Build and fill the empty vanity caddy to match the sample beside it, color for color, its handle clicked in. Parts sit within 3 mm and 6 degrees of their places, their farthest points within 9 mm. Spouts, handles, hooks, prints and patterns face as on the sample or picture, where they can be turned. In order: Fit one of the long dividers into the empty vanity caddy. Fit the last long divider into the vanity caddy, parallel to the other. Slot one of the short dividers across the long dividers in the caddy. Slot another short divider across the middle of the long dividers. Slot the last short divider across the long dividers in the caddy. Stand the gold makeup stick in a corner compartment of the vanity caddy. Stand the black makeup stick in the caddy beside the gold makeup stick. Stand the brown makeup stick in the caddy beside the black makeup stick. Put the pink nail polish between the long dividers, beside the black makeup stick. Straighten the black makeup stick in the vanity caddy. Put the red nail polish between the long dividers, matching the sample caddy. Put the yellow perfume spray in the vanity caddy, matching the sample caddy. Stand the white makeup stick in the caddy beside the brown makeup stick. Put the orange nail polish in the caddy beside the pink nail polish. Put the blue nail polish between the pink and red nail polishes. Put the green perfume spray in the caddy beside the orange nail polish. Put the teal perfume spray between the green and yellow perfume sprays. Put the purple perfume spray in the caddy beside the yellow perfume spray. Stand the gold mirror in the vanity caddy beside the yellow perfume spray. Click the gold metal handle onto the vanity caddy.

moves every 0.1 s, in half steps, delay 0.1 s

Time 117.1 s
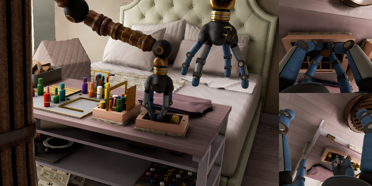C515 R566554524500600500422500563195t500390679i609500679m500609679r391500679e536477424 L527616602500600500414500450023t500520678i521500678m500478678r479500679e431512630

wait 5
L496498499
hold
hold
hold
Lt500493497i489500495m500511495r511499495
L497500500t500500501i499500500m500501500r501500500
Lt500501500i501500500m500499500r499500500
L497498500t500501499i501500499m500498499r499500499
Lt500502499i502500499m500498499r498500499
L497494500t500503499i502500499m500498499r498500499
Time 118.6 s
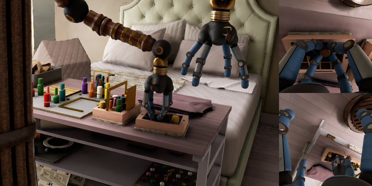C515 R566554524500600500422500563195t500390679i609500679m500609679r391500679e536477424 L527616602500600500413500450027t500522679i523500678m500475679r477500679e431512630

L496482499t500510500i509500500m500492500r491500500
L497468500e504486513
L496446501i506500501m500495501e504480521
L496428501e500478525
L493428501e499480524
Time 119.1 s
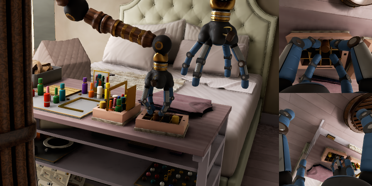C515 R566554524500600500422500563195t500390679i609500679m500609679r391500679e536477424 L527607602500600500413500450044t500532679i532500678m500468679r469500679e430509635

L484434507e493484527
L460442520e469494537
L432452534e441502548
L407464548e417508553
L391474558e400512553
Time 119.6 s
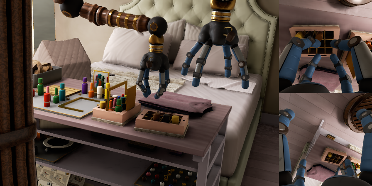C515 R566554524500600500422500563195t500390679i609500679m500609679r391500679e536477424 L517591608501600500413501450044t500532679i532500679m500468679r468500679e416509647

L384484563e391512547
L384490563e390508540
L384496563e388502536
L384500563e387498531
L381502563e386492527
